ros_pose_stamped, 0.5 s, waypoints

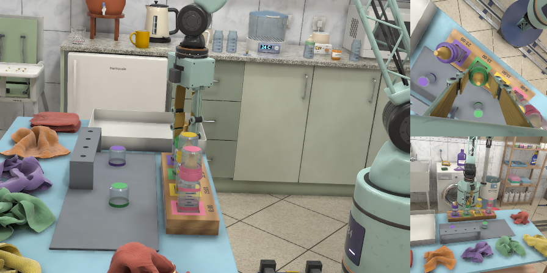R 624 -137 155, 1 0 -100, -52 86 -1, 59. Base. Camera 732 1453 683, -10 -95 -31, -99 8 8
pose: {position: {x: 0.6244, y: -0.1370, z: 0.1545}, orientation: {x: -0.268, y: 0.963, z: -0.002, w: 0.003}}
gripper: {position: 0.0587}
base: {forward: 0.0000, left: 0.0000, turn_left: 0.000}

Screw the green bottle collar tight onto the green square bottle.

pose: {position: {x: 0.6241, y: -0.1371, z: 0.1544}, orientation: {x: -0.239, y: 0.971, z: 0.000, w: -0.001}}
gripper: {position: 0.0538}
